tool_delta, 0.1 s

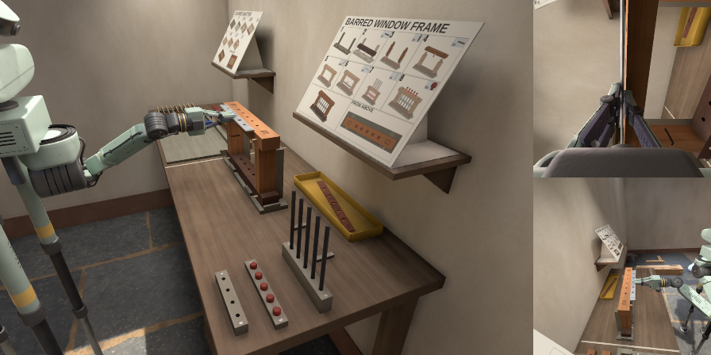R -134 349 1092, 92 1 38, -1 100 0, 5. Base. Camera 622, 0 48 88, 100 0 0

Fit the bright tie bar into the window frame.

R500514480501500500495
